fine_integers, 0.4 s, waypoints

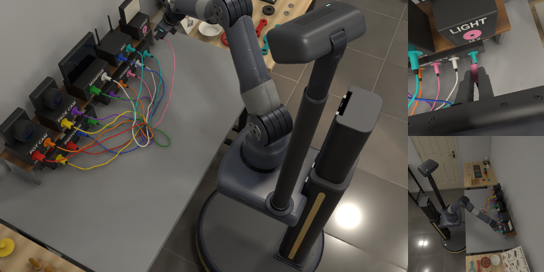R 623 -253 152, 50 2 -87, 2 -100 -1, 11. Base. Camera -123 783 1320, 26 -50 -83, -88 -47 0
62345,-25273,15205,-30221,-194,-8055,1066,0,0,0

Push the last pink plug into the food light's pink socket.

65722,-26290,15276,-30303,-46,-8157,0,17,3,-2
